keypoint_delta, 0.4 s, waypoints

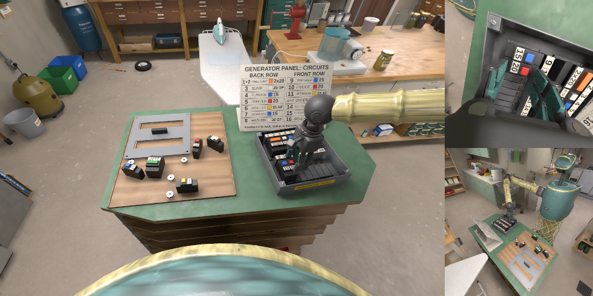R 273 585 465, -2 100 0, -21 -1 98, 54. Base. Head -1 48. Camera 1562, 0 74 67, 100 0 0

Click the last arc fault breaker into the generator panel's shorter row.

R456464493512500504490500497 B500500500
